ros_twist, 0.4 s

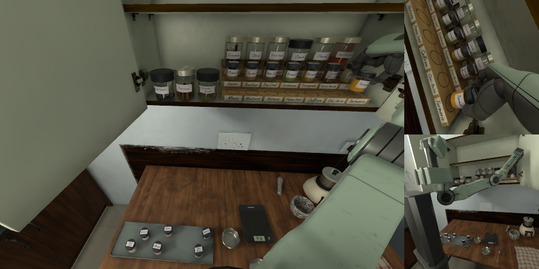R 840 -275 845, 52 -14 -84, 62 74 26, 26, tips 19 25 148, 20 87 150, 8 54 76, -13 52 67. Base. Head 24 38. Camera 109 35 1004, 72 32 -62, 40 -92 0

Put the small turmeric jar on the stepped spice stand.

twist: {linear: {x: 0.013, y: -0.002, z: -0.044}, angular: {x: 0.00, y: 0.00, z: 0.00}}
gripper: {position: 0.011}
thumb: {thumb_x: 0.002, thumb_y: -0.002, thumb_z: 0.002}
index: {index_x: -0.001, index_y: 0.003, index_z: 0.003}
middle: {middle_x: 0.000, middle_y: 0.000, middle_z: 0.000}
ring: {ring_x: 0.000, ring_y: 0.000, ring_z: 0.000}
cmd_vel: {linear: {x: 0.000, y: 0.000}, angular: {z: 0.000}}
head: {pan: 0.00, tilt: 0.00}
